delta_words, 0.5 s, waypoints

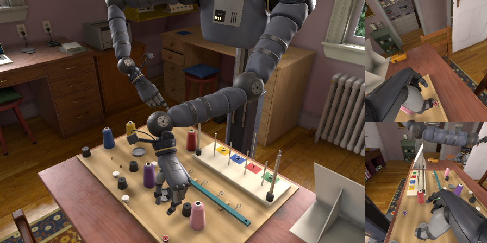R -87 563 1077, 52 83 21, 38 0 -92, 48, tips 15 3 124, 15 90 125, 7 43 74, -10 40 66, -21 39 60. L -53 586 525, -25 94 -23, -68 0 74, 18, tips 15 -24 125, 15 -70 125, 6 -43 74, -10 -41 66, -21 -39 60. Base. Camera 746, 0 52 85, 100 1 0

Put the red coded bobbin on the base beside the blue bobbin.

R down 106 close 1t500500500i500500500m500500500r500500500l500500500 L down 110 open 1t500501500i500500500m500500500l500500500 B500500500
